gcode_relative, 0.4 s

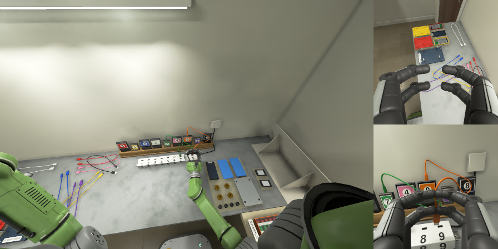R 569 -123 126, 99 -11 8, -10 -99 -7, 0, tips 18 -6 130, 18 6 130, -18 7 130, -18 -7 130. L 357 592 328, 16 62 -77, 97 -26 0, 20, tips 18 18 131, 18 -18 130, -18 -18 130, -18 18 130. Base. Camera 113 -12 806, 71 -11 -69, -15 -99 0

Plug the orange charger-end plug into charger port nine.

T1 G91 G1 X20.2 Y-1.5 Z-19.5 A-2.5 B0.5 C3.2 S0.0
T1 M100 (thumb) -0.2 2.5 -2.1
T1 M100 (index) 0.0 -3.0 -3.1
T1 M100 (middle) 0.0 -3.0 -2.0
T1 M100 (ring) 0.0 3.0 -3.0
T2 G91 G1 X0.4 Y0.0 Z-0.1 A0.0 B0.0 C0.0 S19.7
